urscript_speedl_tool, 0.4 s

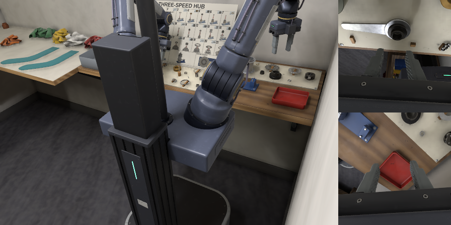R 424 471 1044, -1 100 0, 97 1 25, 53. L -120 587 1265, -25 87 -42, 86 0 -51, 38. Base. Camera 1501, -5 58 81, 100 9 0

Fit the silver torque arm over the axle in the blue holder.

speedl(in_tool([-0.062, 0.114, 0.102, -0.02, 0.00, -0.39]), a=5) # right
rq_move(132) # right
speedl(in_tool([0.007, 0.009, 0.018, 0.00, -0.03, 0.00]), a=5) # left
rq_move(167) # left
set_base([0.000, 0.000, 0.000])
